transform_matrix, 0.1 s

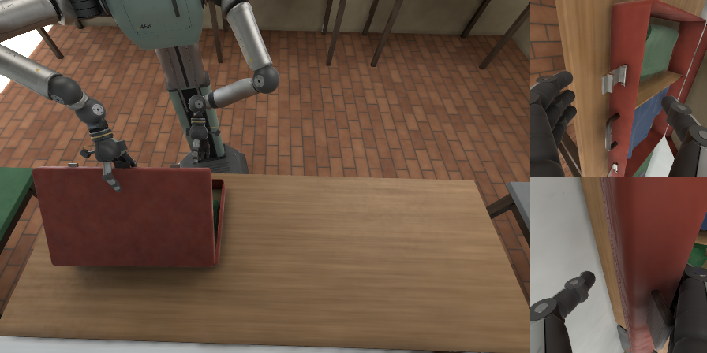R 608 -208 340, 62 9 -78, -78 20 -60, 54, tips 0 -37 145, 23 35 147, 0 35 147, -23 35 146. L 399 13 119, 69 -18 -71, 68 -18 71, 102, tips 0 61 145, 23 -59 147, 0 -59 147, -23 -60 147. Base. Camera 1129 145 1100, -50 12 -86, 22 98 1
right matrix: -0.103 -0.777 0.621 0.608 -0.975 0.204 0.094 -0.208 -0.199 -0.595 -0.778 0.340; gripper: 0.054; thumb: 0.000 -0.037 0.145; index: 0.023 0.035 0.147; middle: 0.000 0.035 0.147; ring: -0.023 0.035 0.146
left matrix: 0.251 0.683 0.686 0.399 0.968 -0.177 -0.178 0.013 0.000 0.709 -0.705 0.119; gripper: 0.102; thumb: 0.000 0.061 0.145; index: 0.023 -0.059 0.147; middle: 0.000 -0.059 0.147; ring: -0.023 -0.060 0.147
base: 0.000 0.000 0.000

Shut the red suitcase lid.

right matrix: -0.088 -0.761 0.643 0.586 -0.976 0.196 0.098 -0.202 -0.201 -0.619 -0.759 0.322; gripper: 0.058; thumb: 0.000 -0.040 0.145; index: 0.023 0.038 0.147; middle: 0.000 0.037 0.147; ring: -0.023 0.037 0.146
left matrix: 0.251 0.683 0.686 0.400 0.968 -0.177 -0.179 0.013 -0.001 0.709 -0.706 0.118; index: 0.023 -0.059 0.146; middle: 0.000 -0.059 0.146; ring: -0.023 -0.059 0.147
